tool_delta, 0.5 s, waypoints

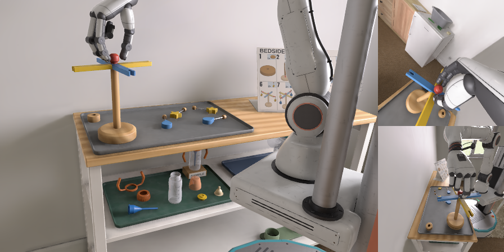R -221 151 960, -1 100 1, -79 0 -61, 35, tips 21 38 177, 33 94 178, 9 95 177, -14 57 94, -30 55 85. Camera 431, 1 36 93, 100 -4 0

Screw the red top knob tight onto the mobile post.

R501499501500502424486t501509500i500496500m500492501r500500500l500500500
